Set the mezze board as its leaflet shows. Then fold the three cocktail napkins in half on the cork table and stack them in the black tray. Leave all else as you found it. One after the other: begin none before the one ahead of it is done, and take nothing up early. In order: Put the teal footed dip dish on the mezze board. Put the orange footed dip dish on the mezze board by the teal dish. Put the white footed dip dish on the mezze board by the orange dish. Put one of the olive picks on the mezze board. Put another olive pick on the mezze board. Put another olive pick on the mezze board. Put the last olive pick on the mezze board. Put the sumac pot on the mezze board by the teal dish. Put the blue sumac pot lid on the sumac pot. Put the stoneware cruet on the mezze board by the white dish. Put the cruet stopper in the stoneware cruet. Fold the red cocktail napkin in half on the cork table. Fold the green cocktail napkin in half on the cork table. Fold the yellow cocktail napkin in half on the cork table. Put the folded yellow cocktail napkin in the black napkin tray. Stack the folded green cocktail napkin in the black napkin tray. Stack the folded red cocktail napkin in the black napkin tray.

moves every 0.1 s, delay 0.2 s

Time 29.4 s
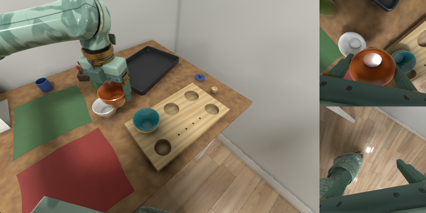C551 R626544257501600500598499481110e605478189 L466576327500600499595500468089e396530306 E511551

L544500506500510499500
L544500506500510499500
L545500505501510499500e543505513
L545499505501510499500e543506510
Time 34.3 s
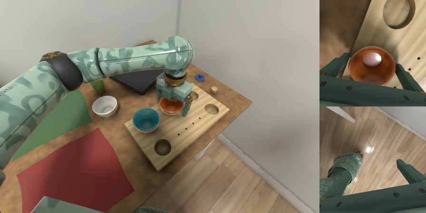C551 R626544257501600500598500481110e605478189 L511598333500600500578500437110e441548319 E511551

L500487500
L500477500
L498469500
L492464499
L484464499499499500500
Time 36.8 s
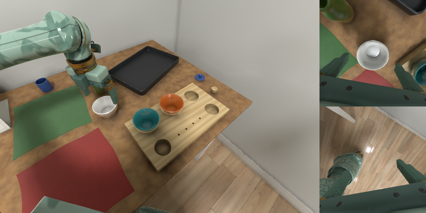C551 R626544257501600500598500481110e605478189 L447586332500600500594500467110e385537297 E511551

L500502500
L500506500
L500511500
L500515501
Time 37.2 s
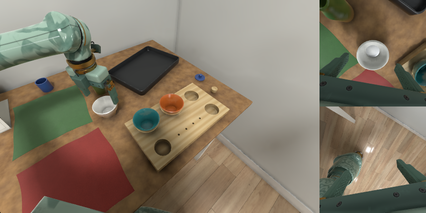C551 R626544257501600500598500481110e605478189 L447586332500600500595500467110e385538297 E511551

L500519500
L500521500
L500520499
L500518499
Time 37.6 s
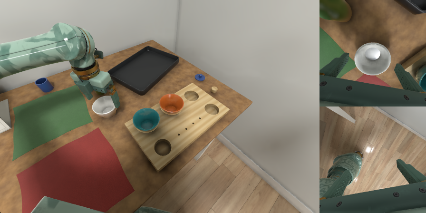C551 R626544257501600500598500481110e605478189 L447592332500600500594500467110e385541297 E511551

L500513500
L500508500
hold
L500501499
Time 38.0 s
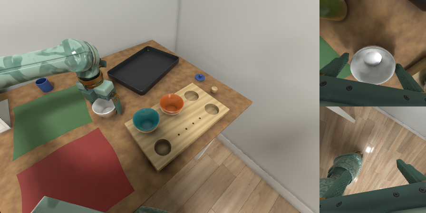C551 R626544257501600500598500481110e605478189 L447600332500600500595500467110e385544296 E511551

hold
hold
L500499500500500500495
hold
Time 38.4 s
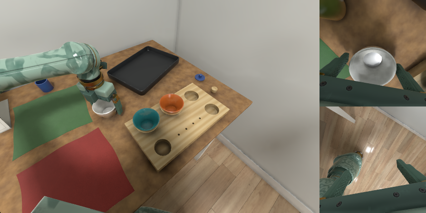C551 R626544257501600500598500481110e605478189 L447601332500600500594500467110e385545296 E511551

L500499500500500500495
hold
L500500500500500500495
hold
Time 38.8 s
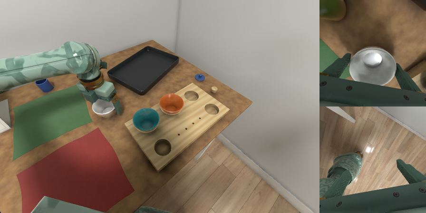C551 R626544257501600500598500481110e605478189 L447601332500600500594500467101e385545296 E511551

L500500499500500500495
hold
L499499499500500500495
hold
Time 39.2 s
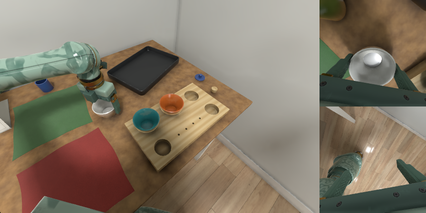C551 R626544257501600500598500481110e605478189 L447601332500600500594500467092e385545296 E511551

L500499500500500500495
hold
hold
hold
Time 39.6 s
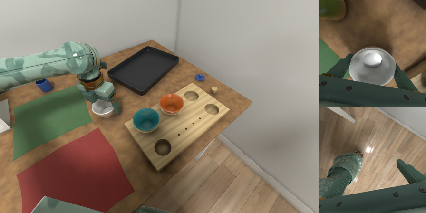C551 R626544257501600500598500481110e605478189 L447601332500600500595500467091e385545296 E511551

L500494500
L500486500
L500475500
L500467499
L504460501
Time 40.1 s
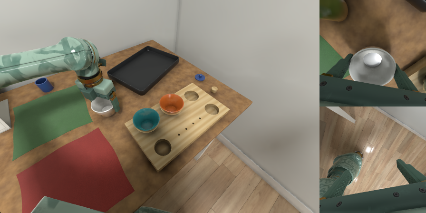C551 R626544257501600500598500481110e605478189 L447597332500600500594500467091e385543296 E511551

L510459504
L522468509500502500500
L533480514500505500500
L541490517500505500500
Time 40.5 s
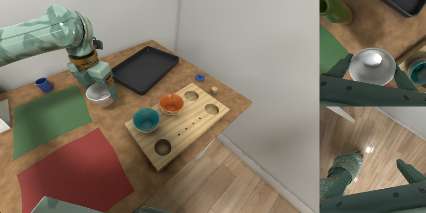C551 R626544257501600500598499481110e605478189 L449583333500600500595500467091e387536299 E511551

L543495518500505500500
L543498517500505500500
L543499517501505499500e541504520
L543499516501505499500e543505518
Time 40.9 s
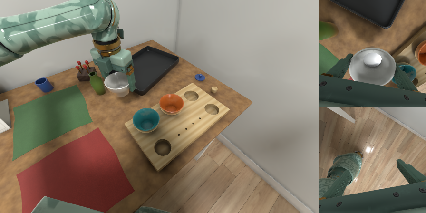C551 R626544257501600500598499481110e605478189 L467578341499600499592500460091e401533309 E511551

L544500515501505499500
L545500513501505499500
L545499510501505500500
L546499507501505500500
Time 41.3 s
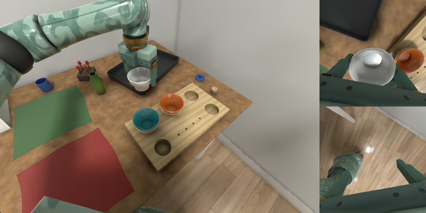C551 R626544257501600500598499481110e605478189 L485577348500600499589500454091e419534317 E511551

L546500505501505499500
L546501503501506499500
L546501501500506499500
L547501499500505500500
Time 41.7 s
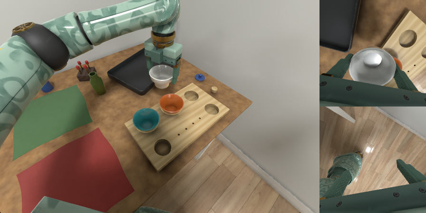C551 R626544257501600500598499481110e605478189 L504577351500600500585500447091e438533320 E511551

L547502498501505500500
L545506498501506499500
L540512498501506499500
L527522499
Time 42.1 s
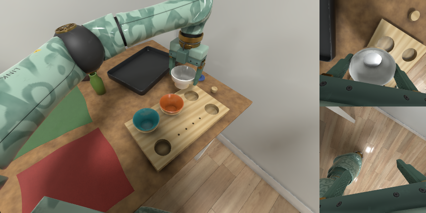C551 R626544257501600500598499481110e605478189 L524578351499600499580500440091e459533318 E511551

L513530499
L503528500
L499518500
L499508500
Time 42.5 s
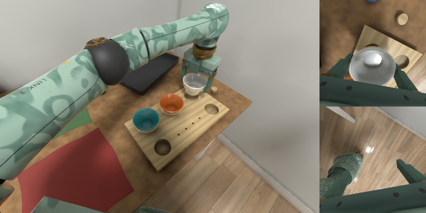C551 R626544257501600500598500481110e605478189 L534588350499600500578500437091e472537313 E511551

hold
hold
hold
L500500500
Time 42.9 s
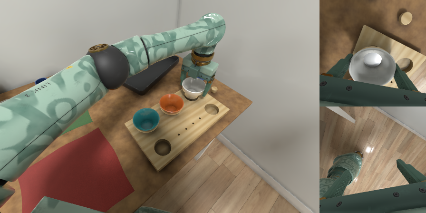C551 R626544257501600500598500481110e605478189 L533591351500600500578500437091e472540313 E511551

L500501500
L500503499
L499505499
L499507500
L500508500
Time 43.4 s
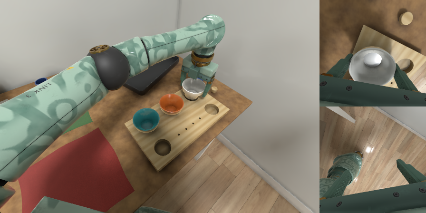C551 R626544257500600500598500481110e605478189 L534593351500600500578500437091e472541313 E511551

L500508499
L500508499
L499507500
L499506500
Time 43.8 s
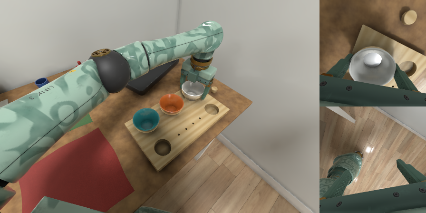C551 R626544257500600500598500481110e605478189 L533596351500600500578500437091e472543313 E511551

L499504500
L500503499
hold
hold
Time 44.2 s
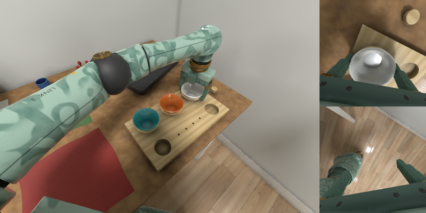C551 R626544257501600500598500481110e605478189 L534598351500600500578500437091e472544313 E511551

L499502500500500500519
L499501500
hold
L500499499
hold
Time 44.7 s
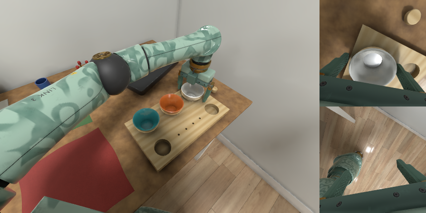C551 R626544257500600500598500481110e605478189 L533599351500600500578500437110e472544313 E511551

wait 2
L500494499
L500487499
L500476500
L499468500
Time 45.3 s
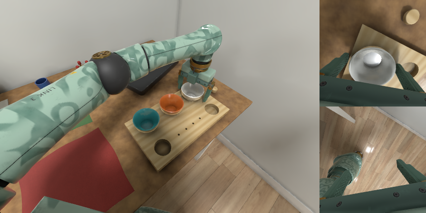C551 R626544257501600500598500481110e605478189 L533597350500600500578500437110e472544313 E511551

L494462501
L487462502
L475471505501496499500
L468482506502492499500
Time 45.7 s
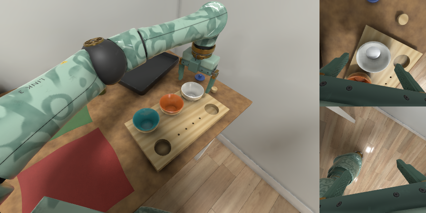C551 R626544257500600500598500481110e605478189 L532583351500600500578500437110e471538314 E511551

L476492504
L490498501
L499500499
L500500499500499500500
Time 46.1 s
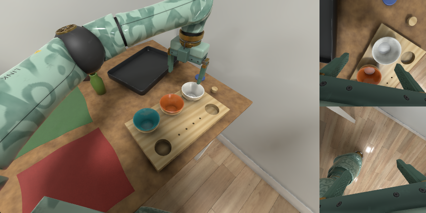C551 R626544257501600500598499481110e605478189 L522577353501600502582500443110e460533318 E511551

hold
hold
L482497504501497500495
L465495507502493499500
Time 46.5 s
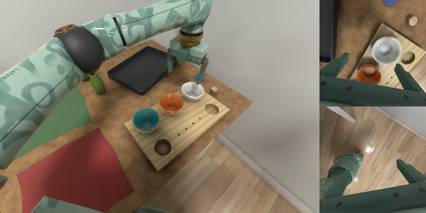C551 R626544257501600500598500481110e605478189 L522577353501600502582500443110e459533318 E511551

L455494509502492499495
L455494509502492499495
L457494508502492499495
L456494508502491499495
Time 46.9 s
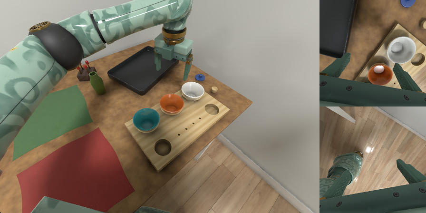C551 R626544257501600500598500481110e605478189 L508575355502600505587501451100e447533320 E511551

L456495509502491499495e461502496
L456495509502491499495
L456495509502491499495
L457494509502492499495
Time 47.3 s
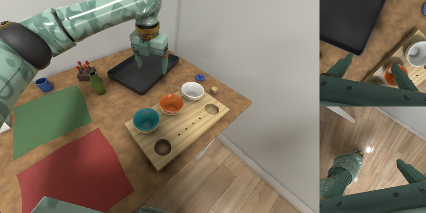C551 R626544257500600500598500481110e605478189 L490573359503600509593501463090e429532319 E511551

L457496510503492499495
L457497511503491499495
L456497512502491500495
L457497512502492500495
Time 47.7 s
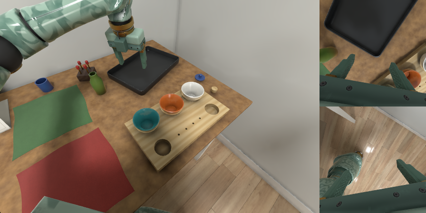C551 R626544257500600500598500481110e605478189 L471571363504599514597500474080e414532315 E511551

L457498512503492500495
L456499513503492500495
L457499514503493500495
L457500514503493500495
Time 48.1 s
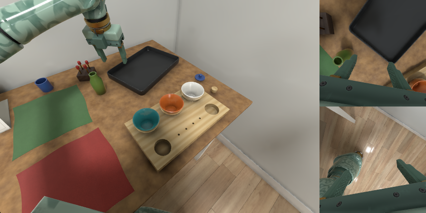C551 R626544257500600500598500481110e605478189 L453570368502598518599500486070e403533310 E511551

L457501515503492500495
L457501515503492501495
L458501516503493501495
L458501516503493500495
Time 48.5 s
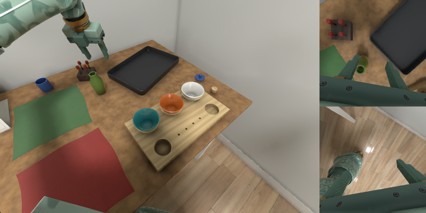C551 R626544257500600500598500481110e605478189 L435571374500598521600500497060e395534306 E511551

L457501516503492500495
L458502515504492500495
L459503515504492501495
L461505514504492501495
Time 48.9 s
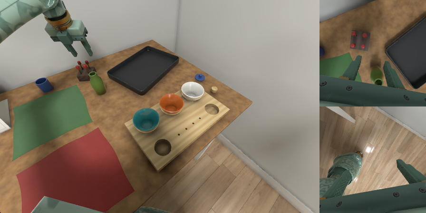C551 R626544257501600500598500481110e605478189 L417571381498597525600500508050e392535303 E511551

L472514511503494500495
L484524506501498500495
L494524502500500500495
L498516500500500500495
